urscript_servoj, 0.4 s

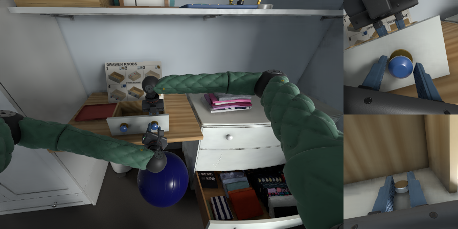R joints 92 37 -96 106 -90 85 77, 753 -93 67, 0 0 -100, -15 -99 0, 22. L joints 86 21 -116 124 -16 -99 -103, 692 -83 66, 99 -14 -1, -12 -82 -55, 46. Torso joints 605. Base. Camera 149 -25 533, 78 -22 -58, -27 -96 0
servoj([1.6114, 0.6497, -1.6677, 1.8442, -1.5688, 1.4889, 1.3415]) # right
rq_move(203) # right
servoj([1.5027, 0.3589, -2.0230, 2.1666, -0.2806, -1.7302, -1.8029]) # left
rq_move(149) # left
set_torso([0.605])
set_base([0.000, 0.000, 0.0000])

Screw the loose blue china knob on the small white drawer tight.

servoj([1.6124, 0.6498, -1.6667, 1.8430, -1.5654, 1.4908, 1.3398]) # right
rq_move(255) # right
servoj([1.2453, 0.4421, -1.7694, 2.1684, -0.4392, -1.6272, -1.1381]) # left
set_torso([0.604])
set_base([0.000, 0.000, 0.0002])
